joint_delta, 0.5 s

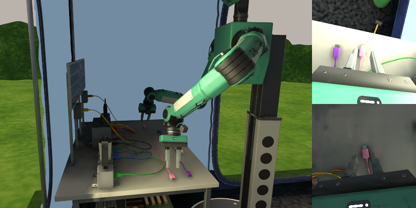R joints 15 14 -22 95 -5 -101 98, 561 -276 60, 16 -36 -92, -97 -21 -9, 32. L joints 67 62 -113 110 -132 75 -13, 426 424 59, 1 38 -93, 98 18 9, 32. Torso joints 800. Base. Camera 519 1385 509, -2 -98 -20, -100 2 2

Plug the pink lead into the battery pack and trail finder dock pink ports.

R497491498440498545499500 L464464499441503469500500 B500500500
